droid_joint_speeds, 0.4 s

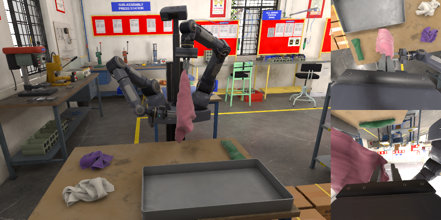R joints 34 43 21 120 61 55 25, 390 -53 232, 8 99 -14, -100 8 0, 28. L joints -17 39 51 56 -47 103 38, 474 -19 499, 18 -8 -98, -25 -97 4, 2. Torso joints 579. Base. Camera 1583 -213 665, -95 7 -32, 8 100 -3

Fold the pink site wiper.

[0.00, 0.00, 0.00, 0.00, 0.00, 0.00, 0.00, 1.00, 0.00, 0.00, 0.00, 0.00, 0.00, 0.00, 0.00, 1.00, 0.000, 0.000, 0.000, 0.000]
